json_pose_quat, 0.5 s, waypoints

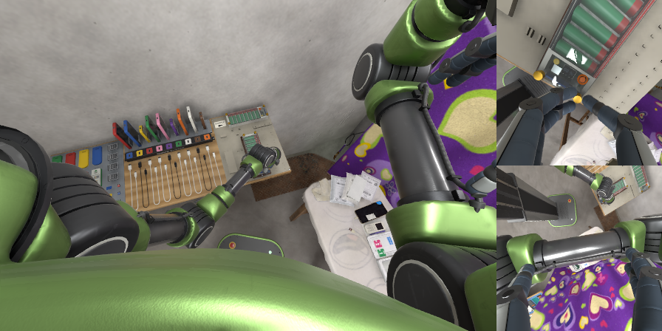R 271 -207 1622, 0 0 -100, 100 0 0, 126, tips 0 -75 146, 12 74 147, -12 74 147. L 499 -21 902, 0 0 -100, 81 -59 0, 8, tips 0 13 145, 12 -12 146, -12 -12 146. Base. Head 10 66. Camera 93 9 1814, 40 7 -91, 17 -99 0
{"right": {"position": [0.271, -0.207, 1.622], "rotation": [0.001, -0.707, -0.707, 0.001], "gripper": 0.126, "thumb": [0.000, -0.075, 0.146], "index": [0.012, 0.074, 0.147], "middle": [-0.012, 0.074, 0.147]}, "left": {"position": [0.499, -0.021, 0.902], "rotation": [0.002, -0.892, -0.453, 0.001], "gripper": 0.008, "thumb": [0.000, 0.013, 0.145], "index": [0.012, -0.012, 0.146], "middle": [-0.012, -0.012, 0.146]}, "base": [0.000, 0.000, 0.000], "head": [0.170, 1.149]}

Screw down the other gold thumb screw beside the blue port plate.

{"left": {"position": [0.500, -0.024, 0.902], "rotation": [-0.003, -0.930, -0.368, 0.000], "gripper": 0.000, "thumb": [0.000, 0.008, 0.144], "index": [0.012, -0.008, 0.146], "middle": [-0.012, -0.006, 0.146]}, "head": [0.168, 1.147]}
